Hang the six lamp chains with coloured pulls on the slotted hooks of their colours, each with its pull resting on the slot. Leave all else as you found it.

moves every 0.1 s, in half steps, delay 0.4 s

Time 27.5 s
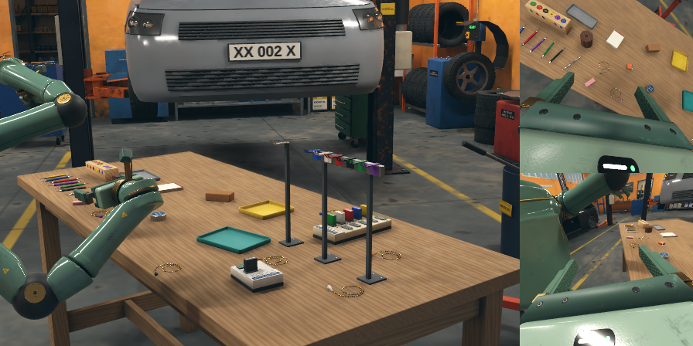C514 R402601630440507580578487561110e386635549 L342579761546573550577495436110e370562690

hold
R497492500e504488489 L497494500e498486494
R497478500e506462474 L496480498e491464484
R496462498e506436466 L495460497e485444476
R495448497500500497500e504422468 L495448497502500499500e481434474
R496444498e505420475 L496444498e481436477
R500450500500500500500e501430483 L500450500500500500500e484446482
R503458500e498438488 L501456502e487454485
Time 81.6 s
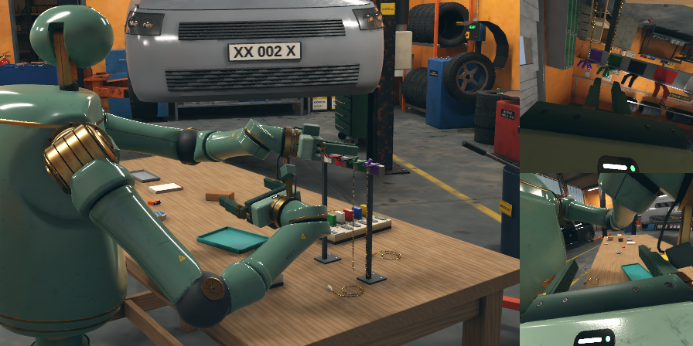C514 R489597595442491581581483556110e473617499 L550576607599516507493500600020e454583660

L437490593494488515500e466506565
L433494594496488514500e461506565
L433496594496486514500e458504562
L433494594496486514500
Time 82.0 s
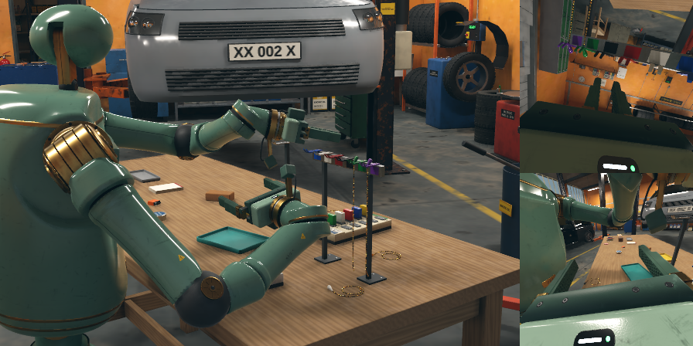C514 R489598595442491581581483556110e473617499 L540571621596525511488502599020e449582671

L433494594496486514500
L431496595496486514500
L431496595496486514500e444488561
L431494595496484514500e441480558
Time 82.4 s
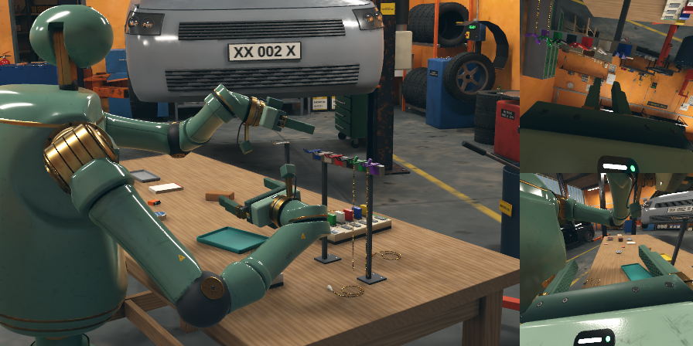C514 R489597595442491581581483556110e473616499 L526570640592534518479504598020e440583684

L431494595496484514500e437478556
L430494596498484513500
L430494596498484513500
L431494595498484513500
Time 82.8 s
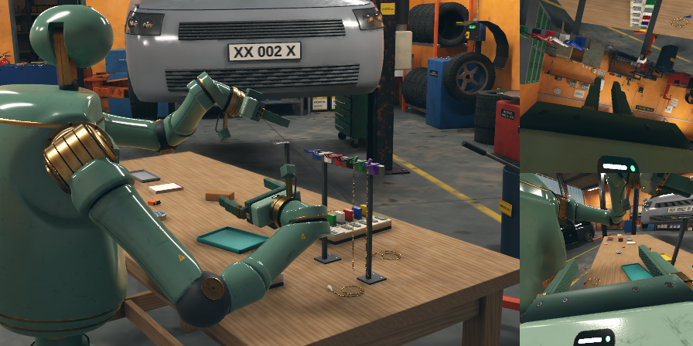C514 R489597595442491581581483556110e473616499 L511569660587543526469504595020e429581697

L431494592498482513500
L435494587499484511500
L442496578499486511500
L454498563499488508500
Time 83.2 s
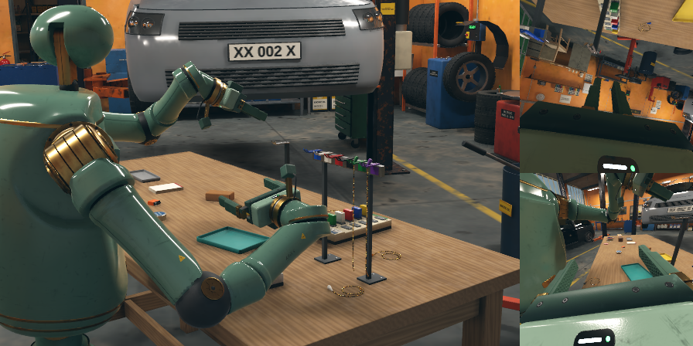C514 R489597595442491581581483556110e473617499 L497568679579550534459503591020e413577707

L468496543500490506500
L479498525
L490498513
hold
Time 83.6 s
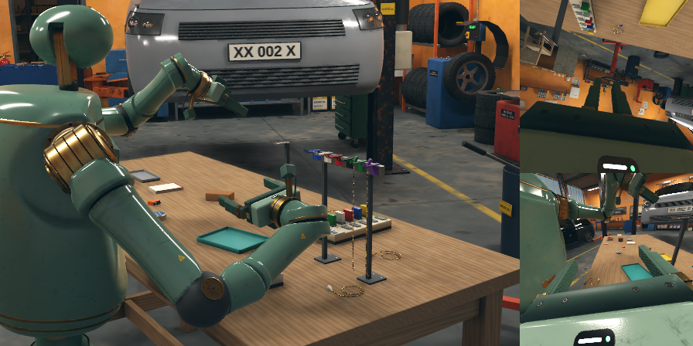C514 R489597595442491581581483556110e473617499 L485567695572556541450501587020e398573713

hold
hold
hold
R501496502501502502500 L497500500
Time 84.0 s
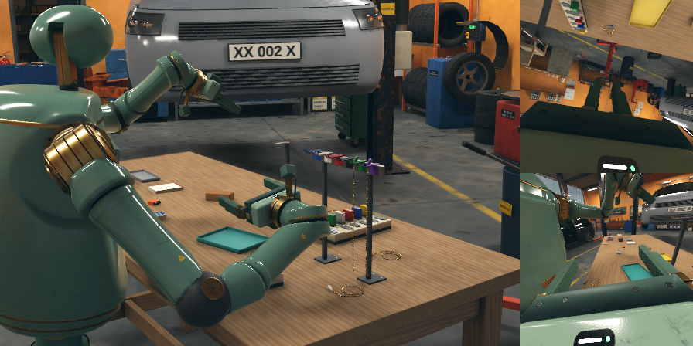C514 R489597595442491581581483556110e473617499 L482566698571557542448500586020e395572714

R507488502504506507500
R515476506507510518500e493502498
R526462506510516528500e493504495
R541452508514522538500e488508495
R556446505517526548500e483514496
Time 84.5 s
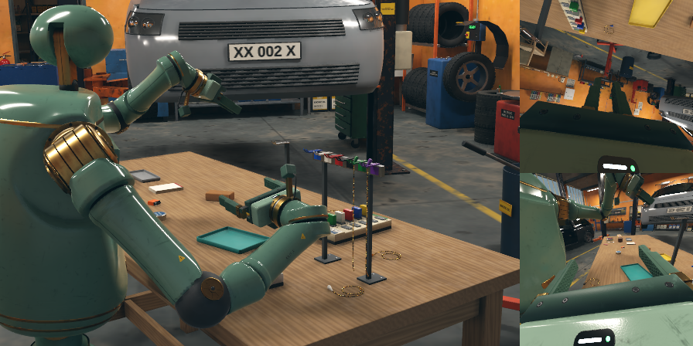C514 R489597595443489582582484555110e473617499 L482567698570557542448500586020e395572714

R572444499519530560500e479514494
R587450489520530573500e475516492
R604460477521532584500e472518492
R618480469521530593500e469520492
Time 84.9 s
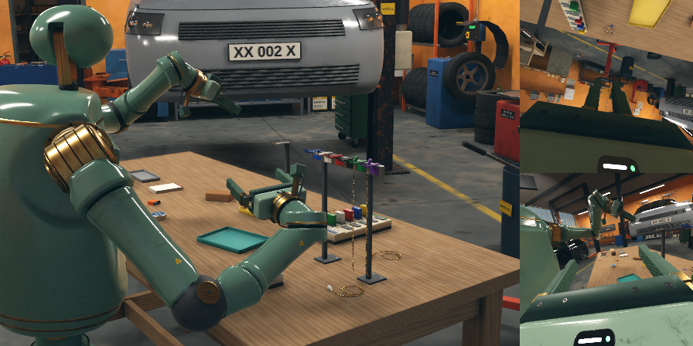C514 R498587597461469587591502542110e471618498 L482567698570557542448500586020e394571714

R622508462519528599500e469520492
R620536456518524605500e469520492
R609564455518520608500e467518492
R590586458517516606500e468516493
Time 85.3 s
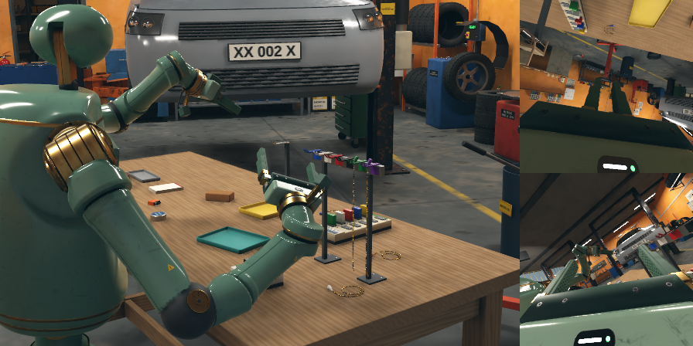C514 R518580593505447585583549526110e466621496 L482567698570557542448500586020e394571714

R568602463516512602500
R545612470513508596500
R523610478511504587500
R506600485509502576500e476512497
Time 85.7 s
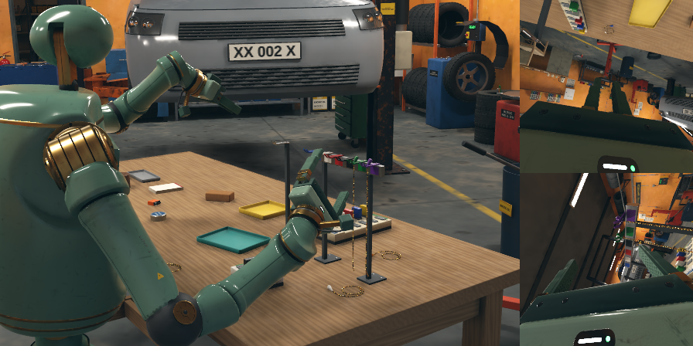C514 R540591584553460575532591526110e460624494 L482566698570557542448500586020e394571714

R494584490506502563500
R486566493503500550500
R488546495504500536500
R490526498501500520500
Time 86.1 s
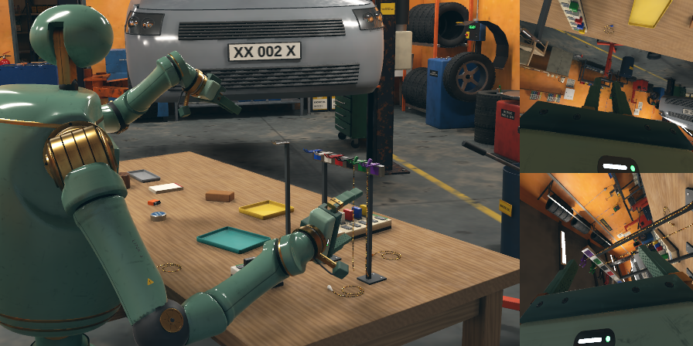C514 R546613579571494570474591534110e455626492 L482567698570557542448500586020e394571714

R496510501499500508500e495504504
R498500501e498502504
Re498500501
hold
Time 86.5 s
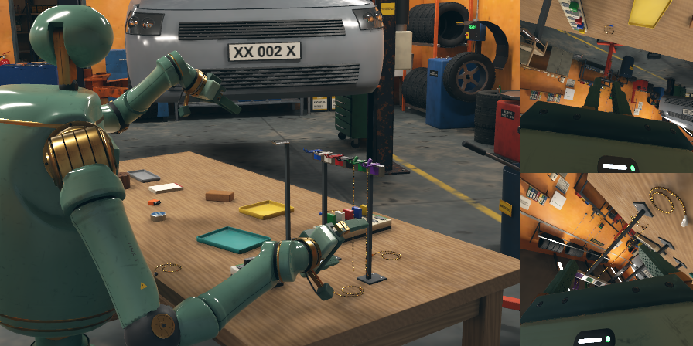C514 R544624578570512570451579536110e453627492 L482567698570557542448500586020e394571714

R500500500500500500489
R498502501498498504500
R498504504495498510465
R495506507489496518500
R492512512481494527468
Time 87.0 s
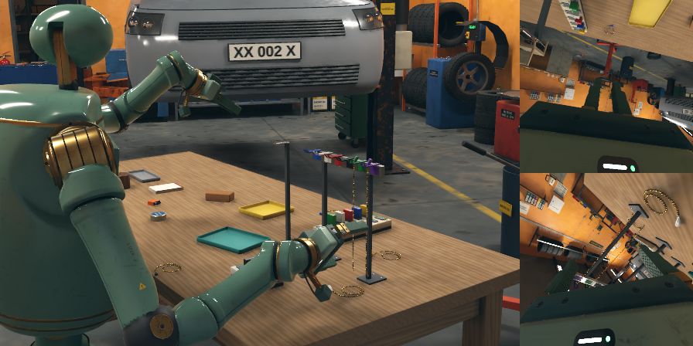C514 R544624578570513570450579536110e453628492 L482567698570557542448500586020e394571714

R490516516474494535500e546480508
R490520519471492543481e558472516
R487522519468490548500
R486524517466490550500 L500498500
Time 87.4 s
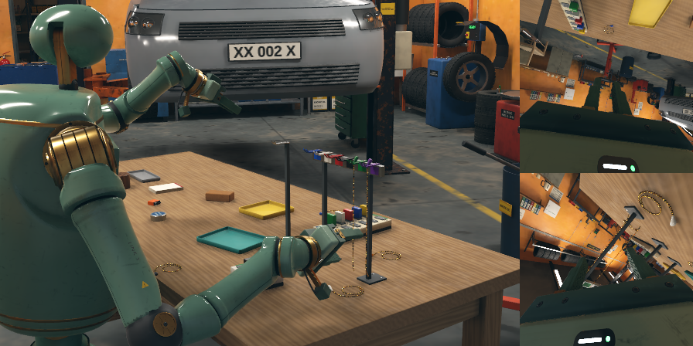C514 R543626580567523571442576530057e457625492 L482567698570557542448500586020e394571714

R484526519465490551500
R486524520465490551500
R487522519466490550500
R486522517469492547500
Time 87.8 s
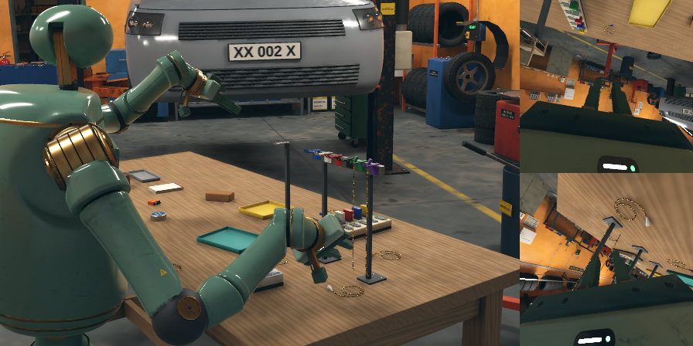C514 R541630583551556566420559512023e470618496 L482567698570557542448500586020e394571714

R487518516474492540500
R489512512477494532500
R492508506483496523500
R495504504489496515500
